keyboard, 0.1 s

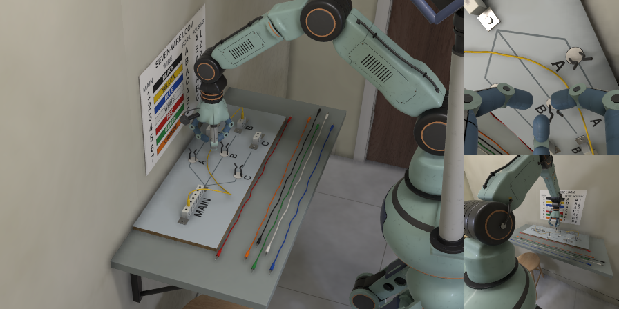R -35 1165 1569, 1 100 0, -12 0 99, 22, tips 0 -19 132, 16 10 132, -17 10 132. Base. Camera 1254, 1 61 79, 100 -2 0

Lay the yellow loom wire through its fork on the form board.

> a3 f7 s3 q9
